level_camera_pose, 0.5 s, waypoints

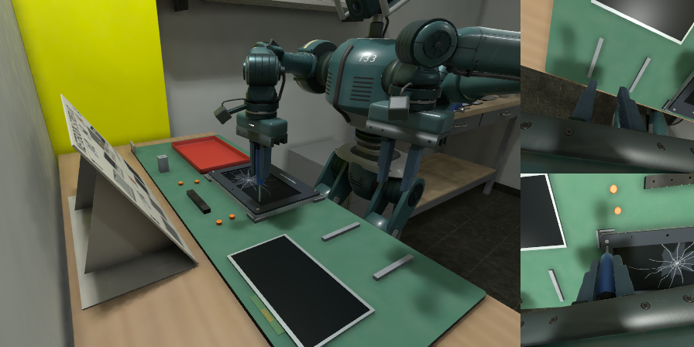R 5 265 601, 0 100 0, -65 0 76, 17. L 229 211 454, 0 100 0, -65 0 76, 30. Base. Camera 392, 1 41 91, 100 -2 0
R501566400500600500435500576017 L557553363500600500435500576030 B500500500

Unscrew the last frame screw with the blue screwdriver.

R500566400500600500444500583000
